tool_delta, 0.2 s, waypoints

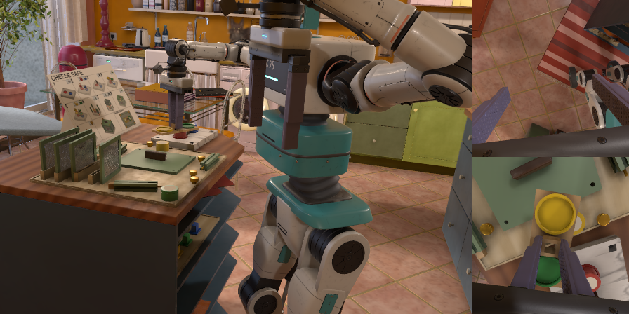R -191 385 1476, -1 100 -1, -68 0 73, 26. L 69 185 706, 0 100 0, -35 0 94, 128. Base. Camera 1356, 2 32 95, 100 -5 0

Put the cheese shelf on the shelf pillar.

R424568486500498468491 L501500500500500500500 B500500500
